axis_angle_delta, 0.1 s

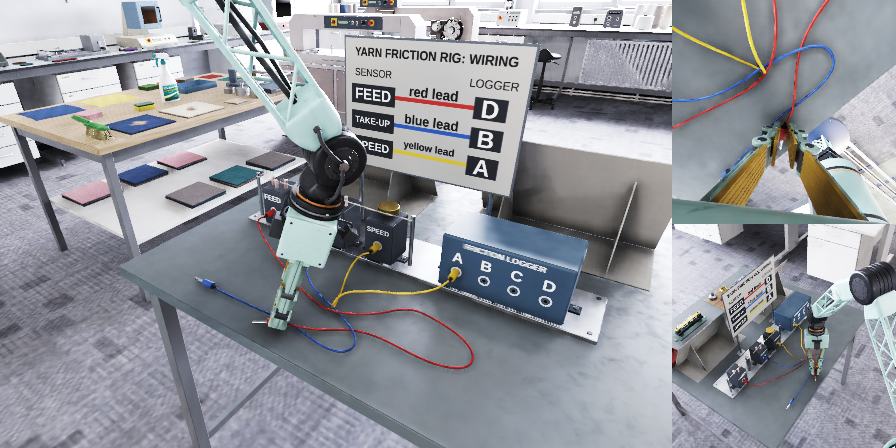R 605 -230 38, -17 27 -95, -84 -55 0, 13. Camera 149 -687 582, 71 51 -48, 57 -82 -2

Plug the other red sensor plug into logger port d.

position: 0.3 -0.6 3.0; rotation: 0.00 0.00 -1.00 4.0; gripper: 0.0
